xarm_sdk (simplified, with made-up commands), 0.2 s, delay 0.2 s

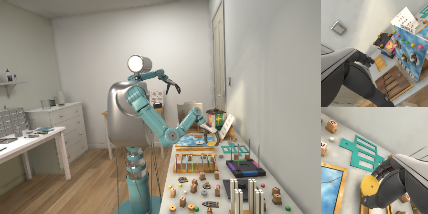R 523 -179 45, -1 0 -100, 77 -64 -1, 50, tips 15 12 124, 21 78 125, 4 78 126. L 360 400 333, 0 0 -100, -99 17 0, 96, tips 15 12 123, 21 -106 124, 4 -106 125. Base. Camera 157 -1327 507, 4 98 -17, 99 -6 -8
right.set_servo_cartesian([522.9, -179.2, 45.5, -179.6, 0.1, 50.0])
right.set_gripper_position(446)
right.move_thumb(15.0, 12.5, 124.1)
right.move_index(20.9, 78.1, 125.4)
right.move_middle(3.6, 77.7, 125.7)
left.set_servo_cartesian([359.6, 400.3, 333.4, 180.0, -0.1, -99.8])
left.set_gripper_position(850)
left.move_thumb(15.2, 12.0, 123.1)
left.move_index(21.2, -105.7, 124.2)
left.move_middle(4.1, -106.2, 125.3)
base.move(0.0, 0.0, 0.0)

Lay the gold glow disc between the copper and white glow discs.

right.set_servo_cartesian([520.1, -173.5, 48.5, -179.6, 0.1, 50.4])
right.set_gripper_position(314)
right.move_thumb(15.2, 19.3, 123.6)
right.move_index(20.5, 74.3, 125.1)
right.move_middle(3.9, 74.0, 125.1)
left.set_servo_cartesian([359.6, 400.3, 333.6, 180.0, 0.0, -99.8])
